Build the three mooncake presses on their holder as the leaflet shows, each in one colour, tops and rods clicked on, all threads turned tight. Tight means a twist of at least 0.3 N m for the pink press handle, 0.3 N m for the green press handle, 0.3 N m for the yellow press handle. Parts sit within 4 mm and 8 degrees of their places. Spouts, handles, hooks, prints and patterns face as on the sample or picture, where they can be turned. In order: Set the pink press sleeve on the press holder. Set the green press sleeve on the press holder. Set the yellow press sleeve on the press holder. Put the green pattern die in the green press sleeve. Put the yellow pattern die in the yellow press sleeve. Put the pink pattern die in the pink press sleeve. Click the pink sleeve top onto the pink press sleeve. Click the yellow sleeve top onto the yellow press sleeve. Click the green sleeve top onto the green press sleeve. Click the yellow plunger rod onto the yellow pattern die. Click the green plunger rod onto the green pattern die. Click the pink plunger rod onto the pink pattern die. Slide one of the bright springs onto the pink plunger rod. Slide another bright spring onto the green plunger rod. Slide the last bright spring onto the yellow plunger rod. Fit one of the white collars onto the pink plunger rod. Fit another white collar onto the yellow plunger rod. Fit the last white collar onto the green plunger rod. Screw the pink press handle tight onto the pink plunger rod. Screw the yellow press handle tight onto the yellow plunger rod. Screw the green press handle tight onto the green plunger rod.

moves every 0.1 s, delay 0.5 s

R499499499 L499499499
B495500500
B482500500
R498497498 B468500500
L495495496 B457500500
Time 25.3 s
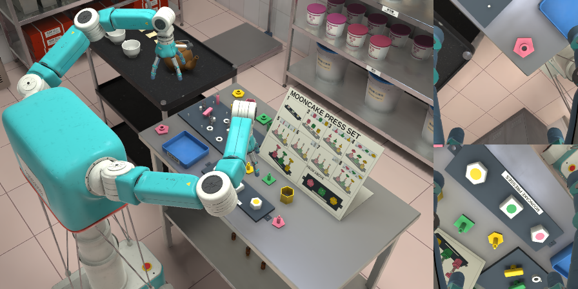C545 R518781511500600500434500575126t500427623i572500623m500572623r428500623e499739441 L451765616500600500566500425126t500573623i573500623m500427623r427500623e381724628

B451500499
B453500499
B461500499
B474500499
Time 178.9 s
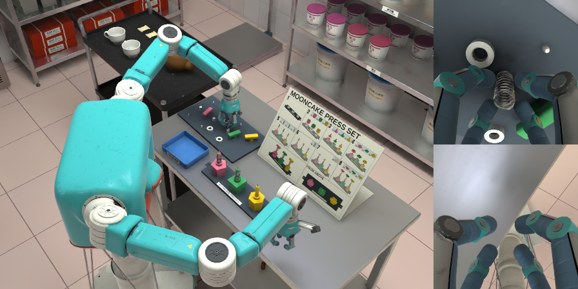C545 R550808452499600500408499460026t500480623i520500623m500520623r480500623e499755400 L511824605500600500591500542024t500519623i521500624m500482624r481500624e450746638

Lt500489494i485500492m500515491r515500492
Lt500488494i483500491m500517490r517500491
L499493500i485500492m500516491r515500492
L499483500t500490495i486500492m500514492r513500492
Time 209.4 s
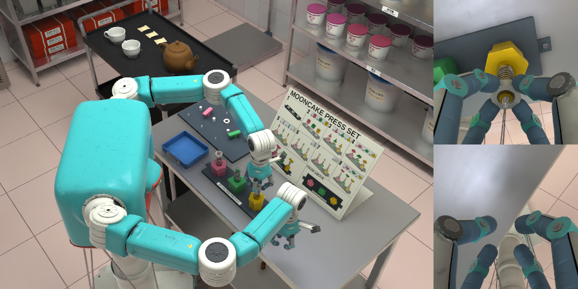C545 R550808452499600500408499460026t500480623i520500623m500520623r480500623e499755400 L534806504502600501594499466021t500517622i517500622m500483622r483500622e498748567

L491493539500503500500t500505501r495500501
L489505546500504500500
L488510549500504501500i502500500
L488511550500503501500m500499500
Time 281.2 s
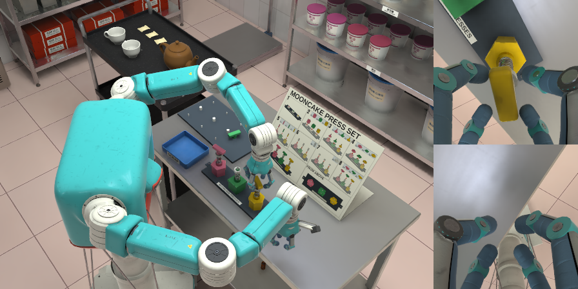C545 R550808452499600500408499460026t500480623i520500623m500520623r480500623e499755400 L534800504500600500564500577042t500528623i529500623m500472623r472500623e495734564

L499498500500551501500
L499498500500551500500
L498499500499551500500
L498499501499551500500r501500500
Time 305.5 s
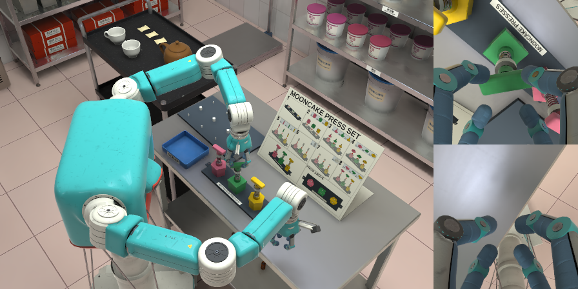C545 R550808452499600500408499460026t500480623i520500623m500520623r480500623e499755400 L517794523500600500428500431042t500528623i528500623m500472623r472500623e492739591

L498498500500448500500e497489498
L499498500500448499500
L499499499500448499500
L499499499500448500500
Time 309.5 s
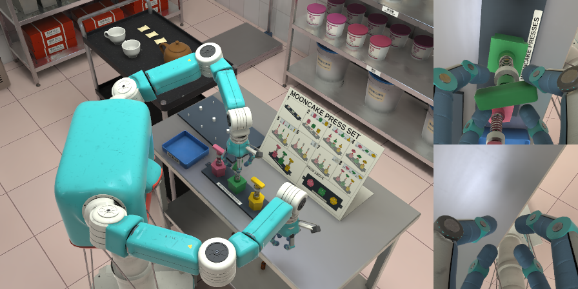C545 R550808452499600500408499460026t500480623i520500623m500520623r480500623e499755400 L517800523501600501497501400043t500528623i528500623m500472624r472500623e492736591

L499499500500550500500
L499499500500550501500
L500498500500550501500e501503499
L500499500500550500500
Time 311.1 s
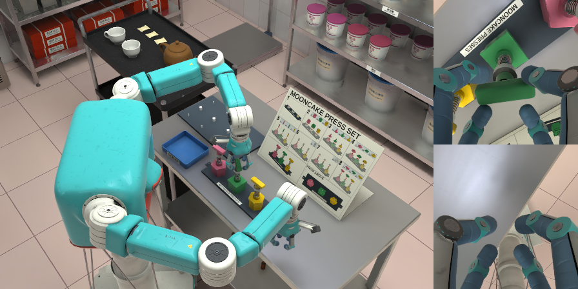C545 R550808452499600500408499460026t500480623i520500623m500520623r480500623e499755400 L517798523500600500428500569042t500528623i528500623m500472623r472500623e493744592

L498499501501450499500
L498499501500449500500
L498499500500448500500
L499498500500447500500
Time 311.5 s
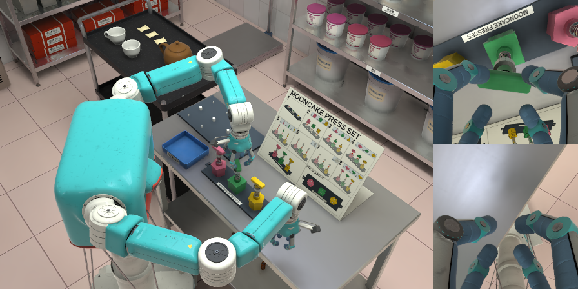C545 R550808452499600500408499460026t500480623i520500623m500520623r480500623e499755400 L517795523500600500408500539043t500528623i528500623m500472623r472500623e493740591

L499498499500448499500
L498499500500448499500
L498499500500448500500
L499499500500448500500e498490497
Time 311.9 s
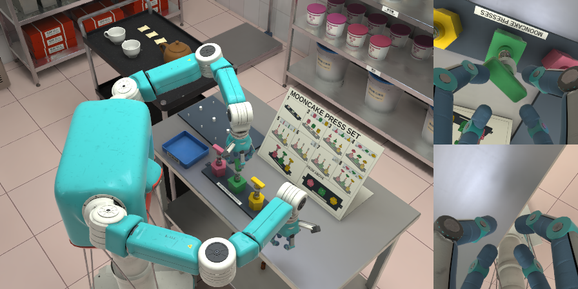C545 R550808452499600500408499460026t500480623i520500623m500520623r480500623e499755400 L517795524500600500406500465043t500528623i528500623m500472623r472500623e492737591

L499498499500448499500
L498498499500448500500
L499499499500448500500
L500499500500448500500
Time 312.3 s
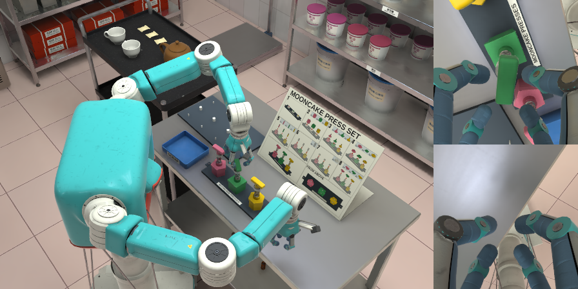C545 R550808452499600500408499460026t500480623i520500623m500520623r480500623e499755400 L517795524500600500459500409043t500528623i528500623m500472623r472500623e491735591

L499498499500448500500
L499498499501448499500
L499499500501448499500e497489495
L499499500500448500500
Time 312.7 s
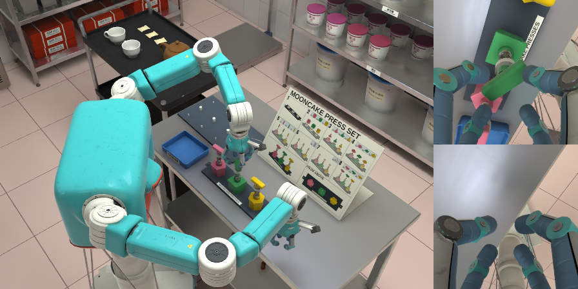C545 R550808452499600500408500460026t500480623i520500623m500520623r480500623e499755400 L517795523500600500536500407043t500528623i528500623m500472623r472500623e490731590

L499498500500448500500
L500498500500448500500
L499499499500448500500
L499499499500451499500e496488494
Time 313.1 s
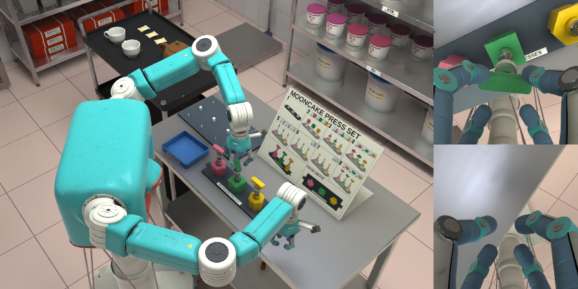C545 R550808452499600500408499460026t500480623i520500623m500520623r480500623e499755400 L517795523500600501591500460043t500528623i528500623m500472623r472500623e490728589

L499499500501460499500
L499498500500471500500
L500498500500485500500
L500499501500495500500
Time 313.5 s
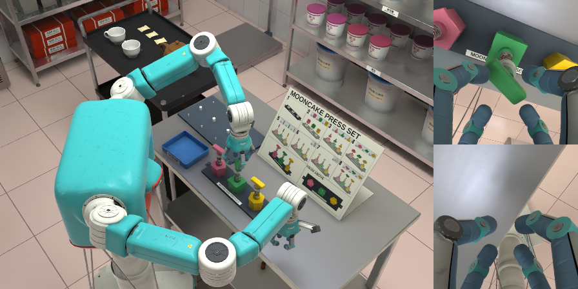C545 R550808452499600500408499460026t500480623i520500623m500520623r480500623e499755400 L517794523500600500596500527043t500528623i528500623m500472623r472500623e488724587

hold
hold
L499504500
L499510500
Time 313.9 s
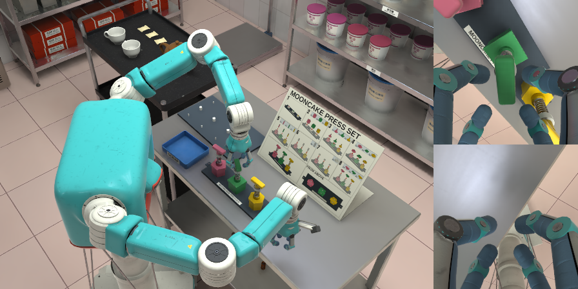C545 R550808452499600500408500460026t500480623i520500623m500520623r480500623e499755400 L517795523500600500561499579043t500528623i528500623m500472623r472500623e487719585

L499511500500499500500
L499509501500501500500
L499505500500510500500
L499501500500521500500
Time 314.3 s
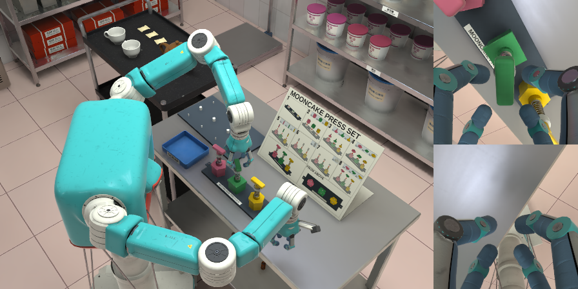C545 R550808452499600500408499460026t500480623i520500623m500520623r480500623e499755400 L517795523500600500560499580043t500528623i528500623m500472623r472500623e487719585

L499498500500534500500
L498498500500544500500
L498499500500549500500
L498498500499550500500
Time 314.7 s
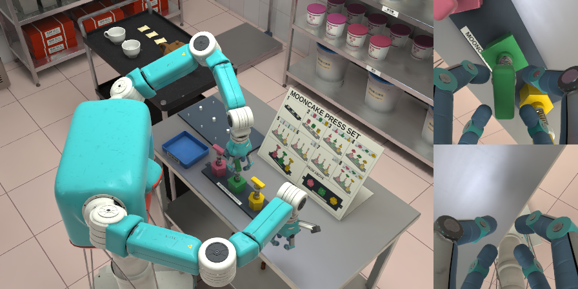C545 R550808452499600500408499460026t500480623i520500623m500520623r480500623e499755400 L517800523500600500562500579043t500528623i528500623m500472623r472500623e488722585

L499498500499550500500e502508504
L499498501500551500500
L499499500500551500500
L499498500500550500500
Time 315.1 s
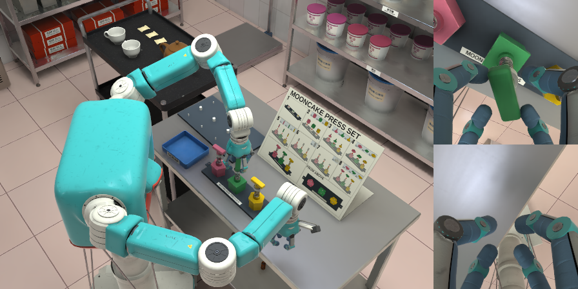C545 R550808452499600500408499460026t500480623i520500623m500520623r480500623e499755400 L517800523500600501594500535043t500528623i528500623m500472623r472500623e489725586

L499498501500550500500e501505502
L499499501500551500500
L499498500500551500500
L499498500500551500500
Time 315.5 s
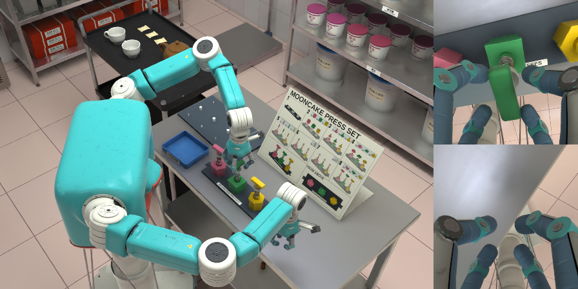C545 R550808452499600501408499460026t500480623i520500623m500520623r480500623e499755400 L517800523500600500592500460043t500528623i528500623m500472623r472500623e490729588

L499499500499551500500
L499499501500550500500
L499498501500550500500e501504501
L499499500500551501500
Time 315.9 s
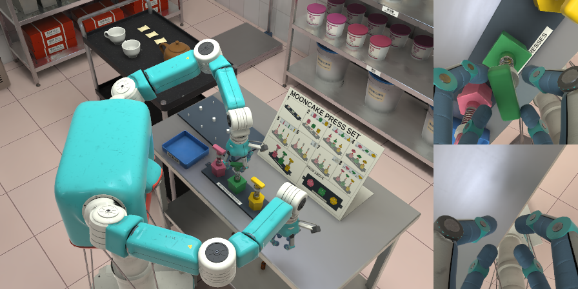C545 R550808452499600500408499460026t500480623i520500623m500520623r480500623e499755400 L517800523500600501538501408043t500528623i528500623m500472623r472500623e491732589

L499499500500551500500
L500499500500550500500
L500498500500550500500
L500498500500551500500e501505500
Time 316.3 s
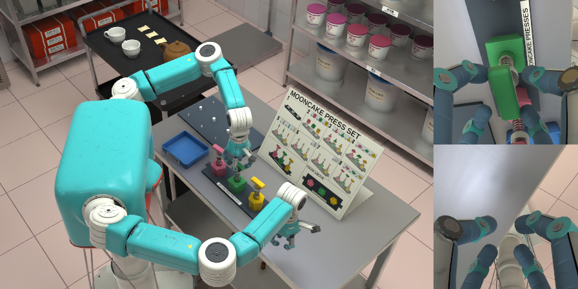C545 R550808452499600500408499460026t500480623i520500623m500520623r480500623e499755400 L517800524501600500473500404043t500528623i528500623m500472623r472500623e492736591

L499498500500551500500
L499498500500551501500
L499499500500550501500i499500499e501504500
L499499499500548500500
